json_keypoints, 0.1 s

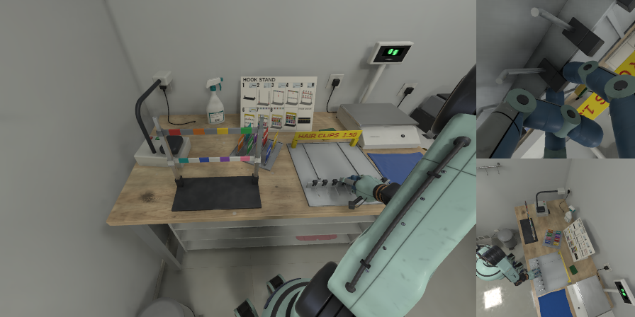R 185 -444 48, 71 -30 -64, 59 -23 77, 25, tips 0 29 102, 14 8 148, -14 7 149. Base. Camera 43 168 626, 60 -37 -71, -52 -85 0
{"arm": {"points": [99.6, -408.7, 124.1, 171.9, -439.1, 30.5, 198.5, -449.3, 65.1], "thumb": [0.0, 28.8, 102.0], "index": [14.4, 8.0, 148.5], "middle": [-14.1, 7.4, 148.6]}, "base": [0.0, 0.0, 0.000]}

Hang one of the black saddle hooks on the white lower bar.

{"arm": {"points": [99.5, -408.7, 123.7, 176.1, -440.7, 35.9, 193.9, -447.5, 58.8], "thumb": [0.0, 28.7, 102.0], "index": [7.7, 4.3, 145.5], "middle": [-5.9, 5.3, 145.5]}, "base": [0.1, -0.2, 0.000]}
